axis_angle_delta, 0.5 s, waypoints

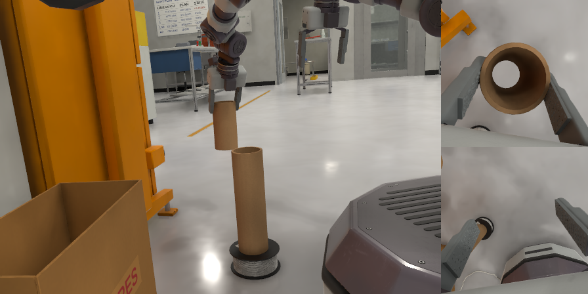R 553 30 498, 25 0 -97, 0 -100 0, 104. L 748 272 372, 49 5 -87, 9 -100 0, 72. Camera -442 511 513, 96 -18 -21, -20 -98 -8

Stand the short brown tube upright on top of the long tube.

right position: 0.0 0.0 0.1
left position: -16.0 1.0 8.7; rotation: -0.06 -0.18 0.98 3.2; gripper: 7.1
